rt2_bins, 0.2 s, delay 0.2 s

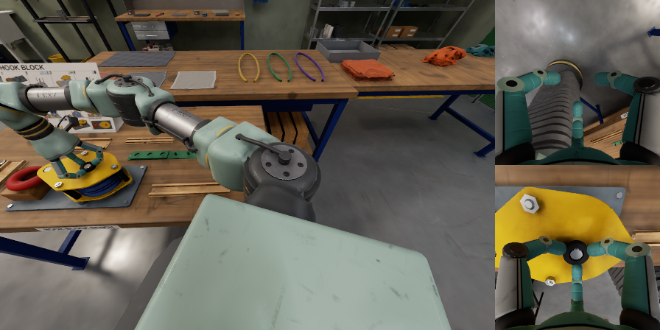R 640 -246 933, -3 -6 -100, -98 18 2, 34, tips 0 -27 132, 21 12 131, -21 11 132. L 414 410 1055, 0 -1 -100, 100 9 0, 57, tips 0 36 138, 32 -18 138, -32 -18 138. Base. Head -73 50. Camera 48 -72 1353, 18 -61 -77, -96 -29 0

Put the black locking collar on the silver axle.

0 128 128 128 128 128 128 188 128 125 129 131 130 129 125 131 129 128 128 128 128 128 128 153 128 128 128 128 128 128 128 128 128 128 128 128 128 128
